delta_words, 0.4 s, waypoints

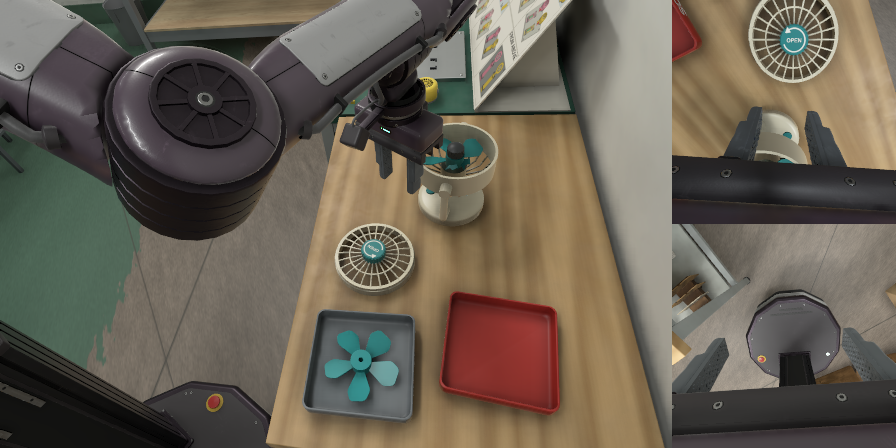R -242 501 -75, 0 100 0, -62 0 -78, 110. L 29 476 447, 0 100 0, -73 0 69, 41. Base. Camera 1436, -11 79 61, 99 14 0

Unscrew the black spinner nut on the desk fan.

R right 0 L right 75 up 13 away 60 cw 49 B500500500
